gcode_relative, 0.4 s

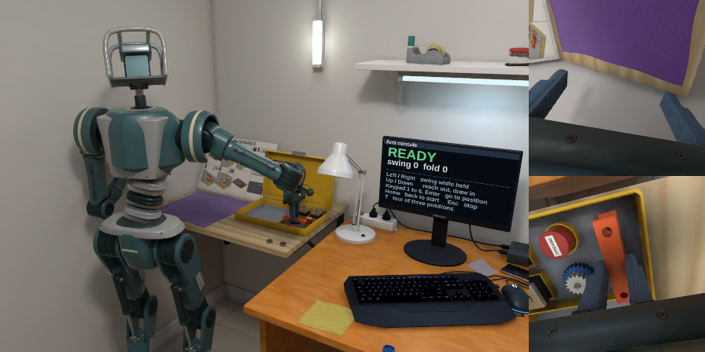R 371 -462 59, 0 0 -100, -96 27 0, 21. L 428 196 146, 56 -11 -82, -71 45 -54, 110. Base. Camera -1352 -874 813, 91 28 -31, 29 -96 -2

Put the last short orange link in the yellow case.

T1 G91 G1 X0.2 Y-0.4 Z-27.1 A0.0 B0.0 C0.0 S9.9
